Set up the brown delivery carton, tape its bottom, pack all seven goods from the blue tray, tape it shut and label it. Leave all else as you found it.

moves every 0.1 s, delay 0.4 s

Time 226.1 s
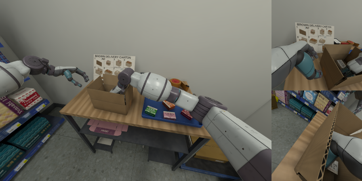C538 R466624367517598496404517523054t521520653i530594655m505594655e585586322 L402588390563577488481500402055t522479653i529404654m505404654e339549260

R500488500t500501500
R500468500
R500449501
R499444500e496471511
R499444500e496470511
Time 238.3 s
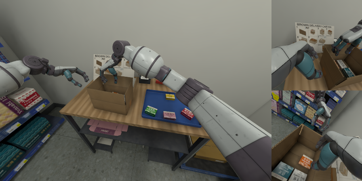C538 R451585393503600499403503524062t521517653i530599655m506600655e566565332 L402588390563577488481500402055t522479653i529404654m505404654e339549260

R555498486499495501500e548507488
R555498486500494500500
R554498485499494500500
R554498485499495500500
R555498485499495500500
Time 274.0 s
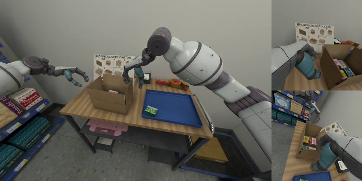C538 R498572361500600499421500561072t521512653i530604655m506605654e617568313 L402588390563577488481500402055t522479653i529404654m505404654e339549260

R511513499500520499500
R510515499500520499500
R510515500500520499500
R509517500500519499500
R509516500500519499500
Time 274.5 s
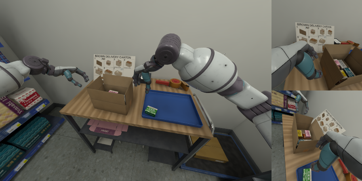C538 R508577359499600498445501583072t521512653i530604655m506605654e625568307 L402588390563577488481500402055t522479653i529404654m505404654e339549260

R509516500499520499500
R510516500499520499500
R509517500500519499500e495505502
R509517500500519499500
R509516500500520499500e495501503
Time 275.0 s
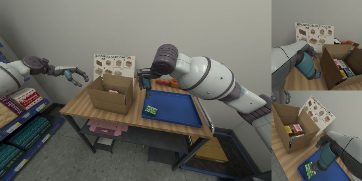C538 R513585359499600497476502597072t521512653i530604655m506605654e625572306 L402588390563577488481500402055t522479653i529404654m505404654e339549260

R509516499499520499500e498491505
R509516499500520499500e501480506
R510517500500519499500e501477506
R510516500499519499500e499475507
R509515500499518499500e497476508
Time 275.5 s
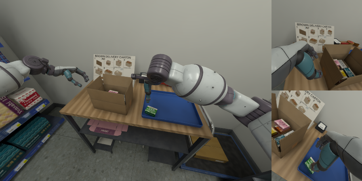C538 R517593359498600497508503600072t521512653i530604655m506605654e623575307 L402588390563577488481500402055t522479653i529404654m505404654e339549260

R505509500500512499500e497485506
R502503500e498494503
hold
hold
hold
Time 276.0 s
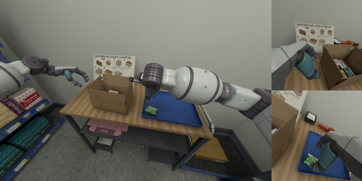C538 R523602359498600497544504590072t521512653i530604655m506605654e623564310 L402588390563577488481500402055t522479653i529404654m505404654e339549260

R500520499e503494499
R500539499e503500497
R501545498499501500500e502509496
R500538499e501515496
R500531499
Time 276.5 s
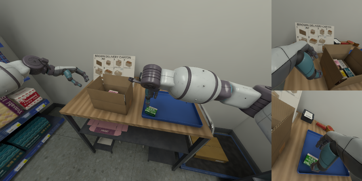C538 R523602359498600497548503588072t521512653i530604655m506605654e623562310 L402588390563577488481500402055t522479653i529404654m505404654e339549260

R500527499
R500516500
R500507500
hold
Rt500502500i500499500m500499500
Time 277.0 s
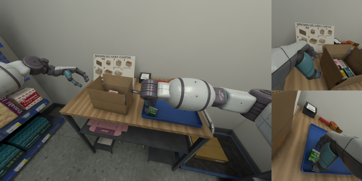C538 R523621358499600496549504587072t521512653i530604655m506605654e624566309 L402588390563577488481500402055t522479653i529404654m505404654e339549260

Rt500505500i500495500m500495500
Rt500508500i500492500m500492500
Rt500510500i500490500m500490500
Rt500511500i500489500m500489500
Rt500510500i500489500m500489500
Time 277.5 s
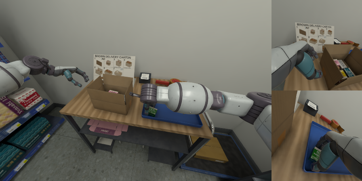C538 R523625358498600496549504587071t521513653i530604655m506604654e624569308 L402588390563577488481500402055t522479653i529404654m505404654e339549260

Rt500499500i500499500m500501500
Rt501505499i500498499m500502499
Rt501510498i500495498m500500499
Rt501511498i500493498m500498499
Rt501511499i500491499m500495500
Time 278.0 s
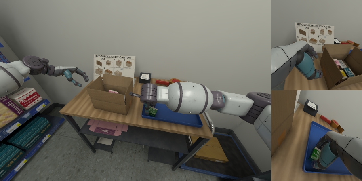C538 R523625358498600496549504587050t521521654i530592655m506592655e624569308 L402588390563577488481500402055t522479653i529404654m505404654e339549260

hold
hold
hold
hold
R499481500
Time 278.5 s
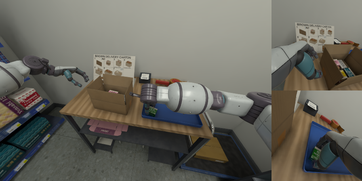C538 R523625358498600496549504587049t521523653i530592655m506593654e624569308 L402588390563577488481500402055t522479653i529404654m505404654e339549260

R498463500500499500500e502483504
R496459500501493500500e504477503
R495470499500487500500
R494478499500482500500
R493480500500481501500
R492481500500480501500
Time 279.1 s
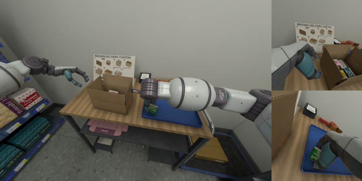C538 R523616358498600497547504588049t521522653i530592655m506592655e624566309 L402588390563577488481500402055t522479653i529404654m505404654e339549260

R491480499500480501500
R491480499500480501500e510485494
R492480499500480501500
R492480500501480501500
R492481499500480501500
